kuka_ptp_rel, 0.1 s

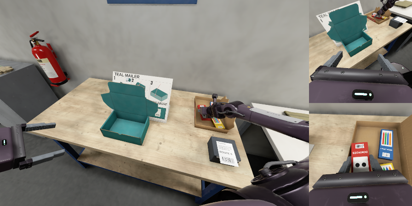R joints 9 84 -32 94 -23 -25 -75, 544 -557 58, 65 -28 -71, -40 -92 0, 54. L joints 5 69 14 122 -67 22 -127, 456 208 281, 36 -76 -54, -93 -31 -18, 110. Torso joints 734. Base. Head -21 41. Camera 133 -32 633, 70 -27 -66, -36 -93 0

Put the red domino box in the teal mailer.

R: PTP_REL {A1 -0.75, A2 2.29, A3 -0.40, A4 3.21, A5 1.20, A6 0.66, A7 0.32}
R: GRIP(49.8)
L: PTP_REL {A1 0.03, A2 0.01, A3 -0.05, A4 -0.02, A5 0.02, A6 0.00, A7 0.00}
